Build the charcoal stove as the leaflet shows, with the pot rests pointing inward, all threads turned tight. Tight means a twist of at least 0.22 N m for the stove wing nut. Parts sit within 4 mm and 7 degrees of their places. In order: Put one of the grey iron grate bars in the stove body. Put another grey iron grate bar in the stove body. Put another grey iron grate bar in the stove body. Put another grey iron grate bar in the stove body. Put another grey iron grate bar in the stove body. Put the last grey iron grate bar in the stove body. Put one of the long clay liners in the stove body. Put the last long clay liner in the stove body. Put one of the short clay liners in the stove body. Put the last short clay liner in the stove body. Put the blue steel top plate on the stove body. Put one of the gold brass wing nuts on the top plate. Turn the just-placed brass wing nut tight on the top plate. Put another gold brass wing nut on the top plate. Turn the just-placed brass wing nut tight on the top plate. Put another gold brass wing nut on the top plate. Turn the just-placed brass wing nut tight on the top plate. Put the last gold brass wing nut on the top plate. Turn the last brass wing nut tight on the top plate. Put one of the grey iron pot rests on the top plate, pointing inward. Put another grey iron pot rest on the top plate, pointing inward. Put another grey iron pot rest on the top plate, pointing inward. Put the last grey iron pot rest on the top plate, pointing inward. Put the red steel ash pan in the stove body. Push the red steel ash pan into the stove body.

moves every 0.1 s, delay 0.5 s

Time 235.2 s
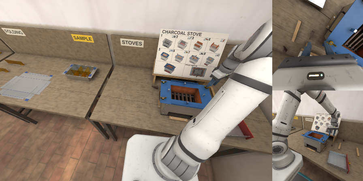C551 R624624359499600500409499458044e570520297

R494500528
R508500524
R519500514
R524500500
R524500487
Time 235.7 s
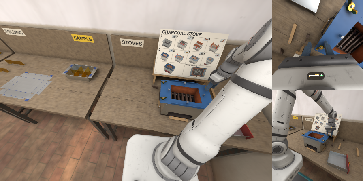C551 R615624357500600500409499458044e566518296

R516500476
R505499472
R491499476
R481499485
R476500500
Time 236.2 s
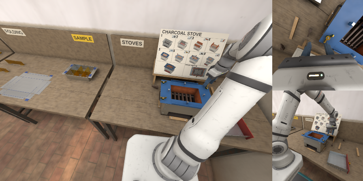C551 R622624364499600499409499458044e571522300

R476500512
R484500524
R495500528
R509500524
R519500514
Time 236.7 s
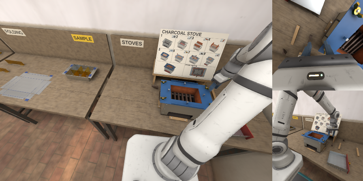C551 R620624354499600500409499458043e566518294

R523500500
R523500487
R516500476
R505499472
R492499476
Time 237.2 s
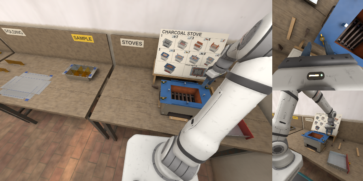C551 R617624365499600499409499458044e569521301

R481499485
R476500500
R476500512
R484500524
R494500529
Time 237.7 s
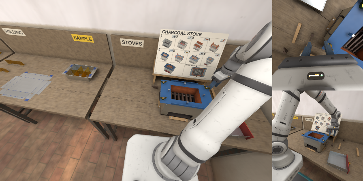C551 R624624356499600500409499458044e569519296

R508500524
R519500514
R525500500
R527500488
R523500478
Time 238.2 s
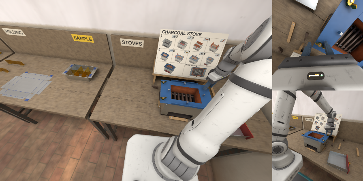C551 R615623361500600500409499458044e566519298

R516499474
R499499476
R484500480
R473500487
R471500495500498500500
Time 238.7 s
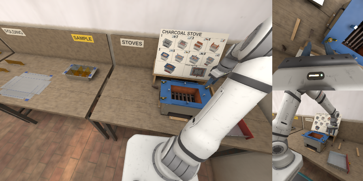C551 R625624362499600500409499458044e572522299

R477501506500492500500
R485501512500485500500
R492502511500481500500
R496501507500480500500
R497500504500480500500
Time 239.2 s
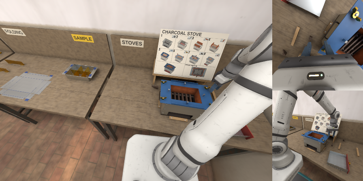C551 R620624352499600500409499458044e566517293

R499500502500482500500
R500500501500489501500
R500500500
hold
hold
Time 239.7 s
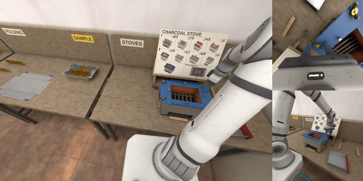C551 R614624357500600500425500434044e565518295

R500500500500500499500
R500499500501500499500
R500499500501500499500
hold
hold
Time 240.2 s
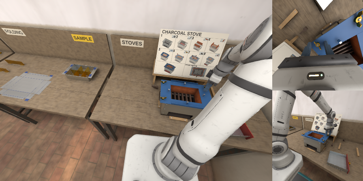C551 R614624357499600499435499424044e565518295

R500500500500500500460
R500500499500500500460
R500500500500500500460
R501499500500500500460
hold
R500500500
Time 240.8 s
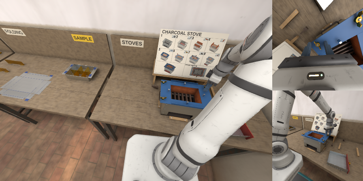C551 R614624357501600500435501424044e564517294

hold
hold
R500500500500504500500
R500500500500522500500
R500500500500543500500
